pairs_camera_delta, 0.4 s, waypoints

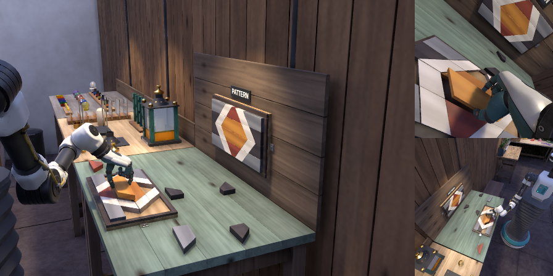R -306 162 1495, 4 96 28, 93 -14 35, 30, tips 16 14 125, 16 72 125, 6 45 62, -10 43 56, -22 42 51. Base. Camera 622, -1 -96 -27

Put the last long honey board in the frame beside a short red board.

position x=-9 y=+0 z=+6 rotation rx=+0.0 ry=-1.4 rz=-0.3 grip=-15 thumb thumb_x=+2 thumb_y=+22 thumb_z=-3 index index_x=+2 index_y=-22 index_z=-6 middle middle_x=+0 middle_y=+0 middle_z=+0 ring ring_x=+0 ring_y=+0 ring_z=+0 little little_x=+0 little_y=+0 little_z=+0 | base forward=+0 left=+0 turn_left=+0.0
